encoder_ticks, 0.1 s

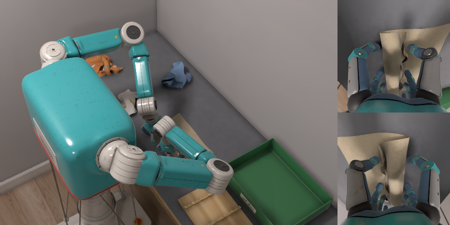R joints 59 37 -81 124 -133 88 146, 336 -110 32, 22 2 -97, -67 73 -14, 80, tips 0 -47 123, 46 0 123, 0 47 123, -47 0 123. L joints 92 17 -106 110 -116 64 164, 336 11 32, 23 -1 -97, 71 69 16, 80, tips 0 46 123, 46 0 123, 0 -47 123, -46 0 123. Torso joints 432. Base. Camera -270 -937 1484, 37 53 -76, 83 -55 2
2722,2474,1128,3458,539,3045,3706,80,0,-47,123,46,0,123,0,47,123,-47,0,123,3097,2240,841,3296,728,2781,3912,80,0,46,123,46,0,123,0,-47,123,-46,0,123,432,0,0,2048

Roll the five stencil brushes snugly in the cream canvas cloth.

2709,2466,1101,3468,469,3050,3731,80,0,-47,123,46,0,123,0,47,123,-46,0,123,3068,2228,839,3305,656,2818,3952,80,0,46,123,47,0,123,0,-47,123,-47,0,123,432,0,0,2048
